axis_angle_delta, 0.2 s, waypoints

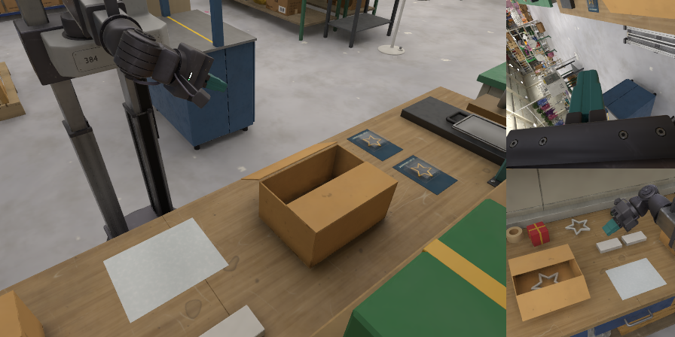R 599 114 424, 0 84 -54, 0 -54 -84, 0. Camera 1191 -216 750, -62 45 -64, 58 81 0

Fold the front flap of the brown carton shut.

position: 0.0 0.0 -3.0; rotation: -1.00 0.00 -0.01 0.5
